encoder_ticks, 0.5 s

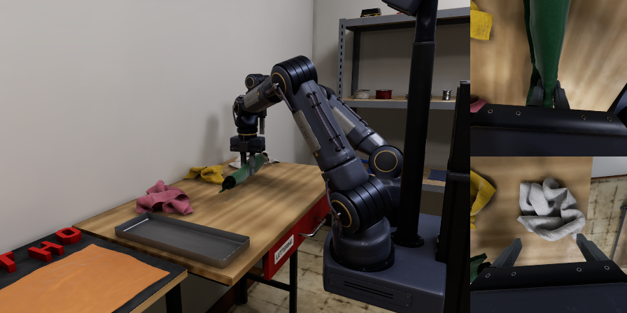R joints -1 50 -11 26 -11 102 -10, 623 -323 951, -1 0 -100, 1 -100 0, 100. L joints -32 37 -2 81 -17 73 -43, 474 12 883, 0 0 -100, -99 -17 0, 16. Torso joints 358. Base. Camera -106 1013 1219, 52 -82 -24, -85 -53 -3
2042,2618,1917,2346,1920,3206,1934,100,1683,2471,2026,2969,1855,2879,1554,16,358,0,0,2048

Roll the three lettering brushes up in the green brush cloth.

2042,2619,1917,2347,1920,3206,1934,100,1689,2366,1954,3041,1876,2887,1637,10,358,0,0,2048
